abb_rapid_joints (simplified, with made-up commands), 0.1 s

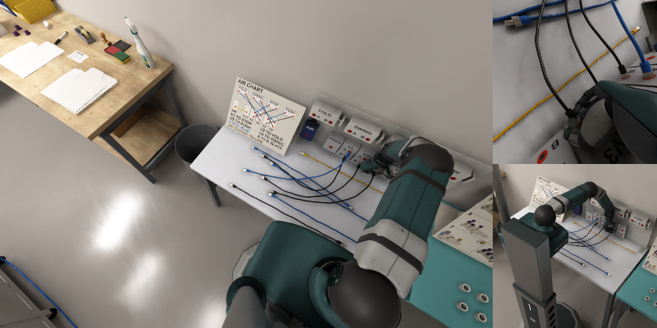R joints 8 83 61 25 -107, 667 -127 905, 25 -62 -75, 0 77 -64, 3, tips 17 34 107, 19 58 107, 6 45 63. Torso joints 915. Base. Camera -9 205 1846, 38 22 -90, 50 -86 0
MoveAbsJ [8.5,83.4,60.7,24.6,-107.4], v10, fine, tool0;
g_MoveTo 2.9;
Set_thumb [17.4,33.6,107.1];
Set_index [19.4,57.9,106.8];
Set_middle [6.4,45.3,63.0];
Set_torso [915.3];
Set_base [0.0,0.0,0.0];

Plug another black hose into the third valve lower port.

MoveAbsJ [8.6,84.2,58.3,25.8,-107.5], v100, fine, tool0;
g_MoveTo 0.0;
Set_thumb [14.4,48.6,98.1];
Set_index [21.4,43.8,97.8];
Set_middle [6.5,44.4,62.6];
Set_base [0.1,0.0,0.0];
